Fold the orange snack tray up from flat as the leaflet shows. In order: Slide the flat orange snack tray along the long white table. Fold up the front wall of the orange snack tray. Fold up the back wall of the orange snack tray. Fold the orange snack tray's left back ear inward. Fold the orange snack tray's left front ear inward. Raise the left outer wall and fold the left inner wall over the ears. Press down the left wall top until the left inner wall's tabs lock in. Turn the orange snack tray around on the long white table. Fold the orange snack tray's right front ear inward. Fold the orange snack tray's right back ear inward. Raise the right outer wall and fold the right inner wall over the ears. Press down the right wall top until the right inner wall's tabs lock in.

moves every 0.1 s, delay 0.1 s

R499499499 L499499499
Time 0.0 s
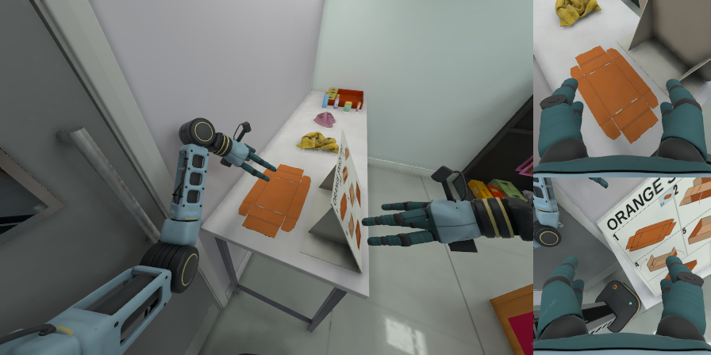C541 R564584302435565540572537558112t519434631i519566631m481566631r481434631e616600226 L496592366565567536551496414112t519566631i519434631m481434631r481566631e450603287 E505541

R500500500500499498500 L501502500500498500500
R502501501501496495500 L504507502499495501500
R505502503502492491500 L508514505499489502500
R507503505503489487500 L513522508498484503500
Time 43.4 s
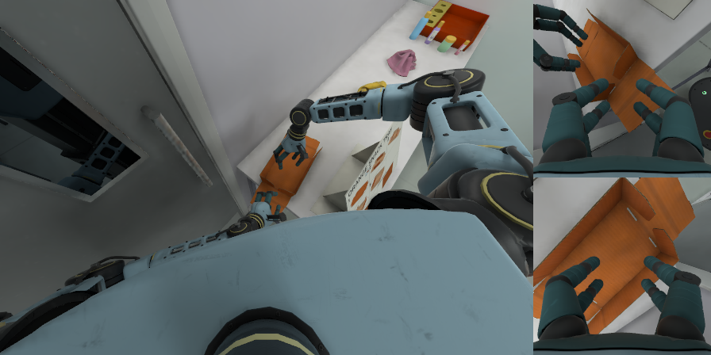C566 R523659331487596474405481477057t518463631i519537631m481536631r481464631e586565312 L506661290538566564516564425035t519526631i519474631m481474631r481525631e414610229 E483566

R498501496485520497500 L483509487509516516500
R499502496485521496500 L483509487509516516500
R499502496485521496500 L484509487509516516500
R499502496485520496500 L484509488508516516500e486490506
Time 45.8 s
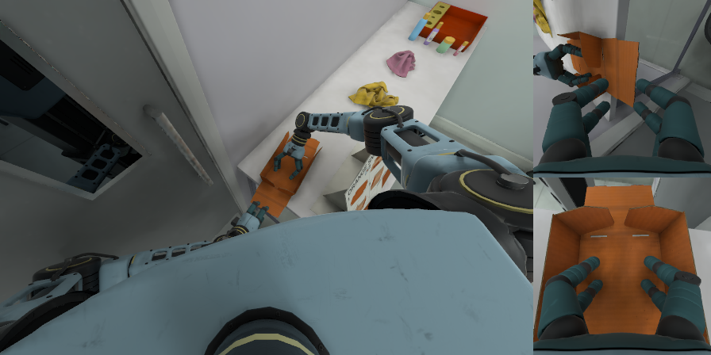C566 R522675329467577445414500551057t518463631i519537631m481535630r481463630e571584310 L496667283538567564466574442035t519526631i519474631m481474631r481525631e405604233 E483566

Rr500500501
Rm500504502
R500510496e495502500
R498510493 L500503502501500500500
R495510489499499500500m500505502r500500502 L500514501503499498500
R492510484 L499525500505499497500
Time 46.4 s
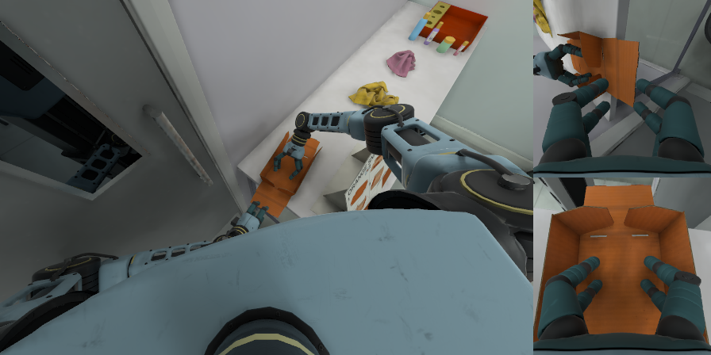C566 R522675329467577445414499551057t518463631i519537631m481535630r481462630e571582311 L495667283538567564466575443035t519526631i519474631m481474631r481525631e405604232 E483566

R491510482m500506502 L500531501507500496500
R492510483m500507502r500501502 L502529504508500495500
R495510486 L506521510507500496500
Rm500507502 L509512515505500497500e514507505
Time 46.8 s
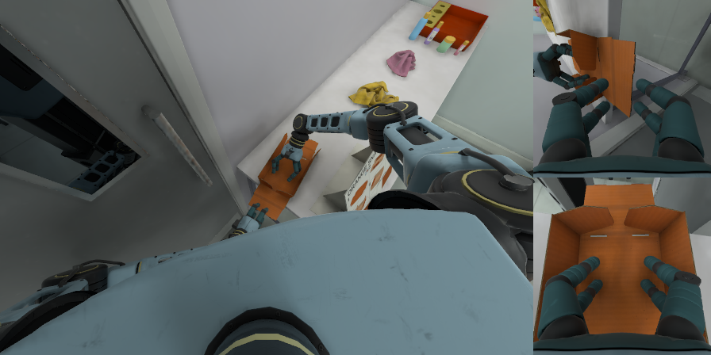C566 R519675326468577445414500550057t518463631i519537631m481536631r481463631e573582311 L496676284540560570470580448035t519526631i519474631m481475631r481525631e410608228 E483566

R498510492 L509501515503500498500
L507491513
Rm500506502r500498502 L505481510500500500500
L504472509498500501500
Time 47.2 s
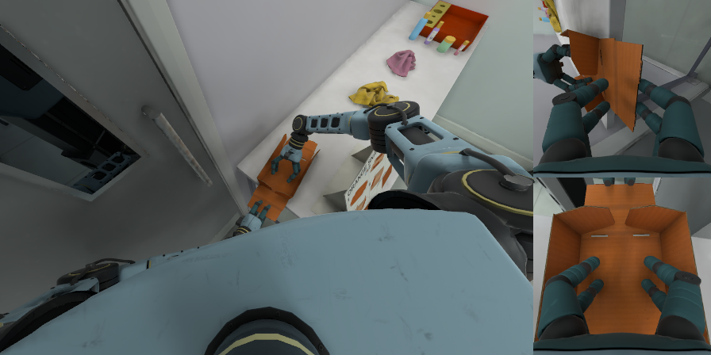C566 R519675325468577445414500550057t518463631i519537631m481536631r481464631e573582310 L498676288541556572472583451035t519526631i519474631m481475631r481525631e411609230 E483566

Rm500507502 L505465512496500502500
Rr500498501 L508462516493500504500
L512462523491500505500r500500501e501490535
Rr500497501 L516464528490501506500e509489543
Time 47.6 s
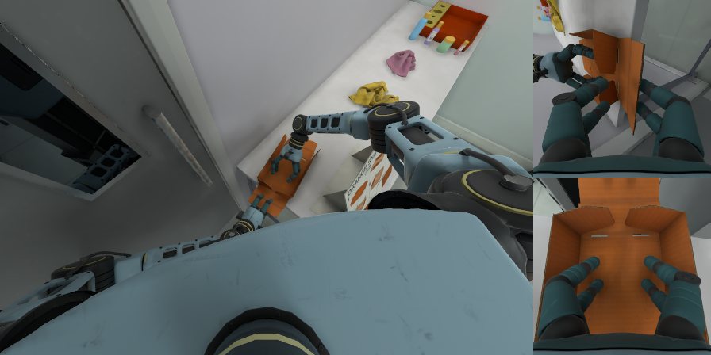C566 R519674325468577445414500550057t518463631i519537631m481536631r481464631e573582311 L500666293539561569470579447035t519526631i519474631m481475631r481526631e410606236 E483566

L520471534489501506500e517490547
Rm500507501 L523478538489501506500t500499500e524490546
Rr500496501 L525486541491500505500r500499500e529491542
L525493541492500504500
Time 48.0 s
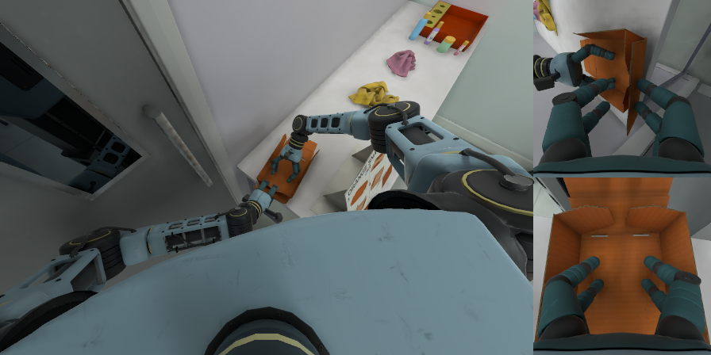C566 R519674325468577445414499550057t518463631i519537631m481536632r481464631e573582311 L508656305535571561464570438035t519525631i519474631m481475631r481526631e416603251 E483566

L523502539494500503500
Rm500508501r500495501 L520508534495500503500
L512505522
L504498508
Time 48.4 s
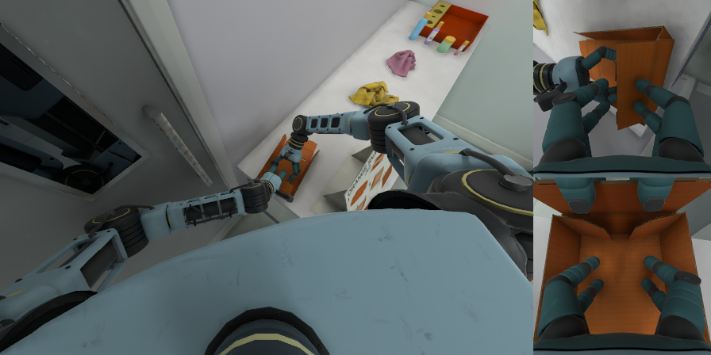C566 R519674325468577445414499550057t518463631i519537631m481536632r481464631e573582311 L514658315532576557462565434034t519525631i519474631m481475631r481525631e426601259 E483566

L495486492501500499500
Rm500508500r500494500 L487477480502500498500
L482476470r500500499
L477481463502500499500e468498482
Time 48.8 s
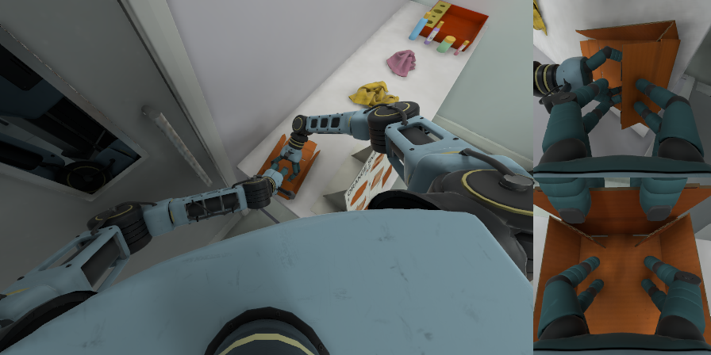C566 R519675325467577445414499550057t518463631i519537631m481537631r481464631e573582310 L512653312533576557462566435035t519525631i519474631m481475631r481526631e421601257 E483566

Rr500493501 L473491454e465499475
L470501447e464500468
Rm500509501 L468511444e465501462
L470519446e469501460
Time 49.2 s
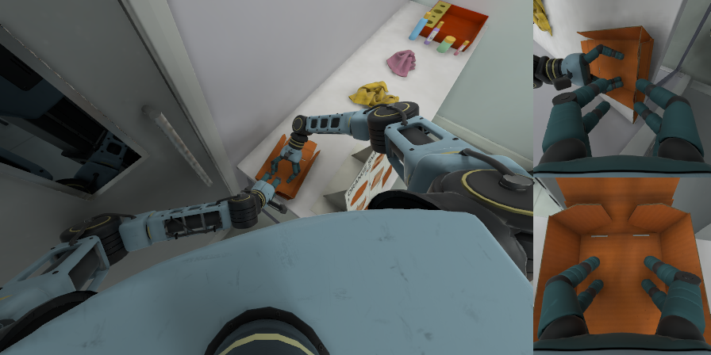C566 R519675325467577445414499550057t518463631i519537631m481537631r481464630e573582310 L504650298533574558463567436035t519525631i519474631m481475631r481526631e410601248 E483566

Rr500493502 L475527455e477502465
Rr500492502 L482532467
Rm500509502 L489530479
L494524488
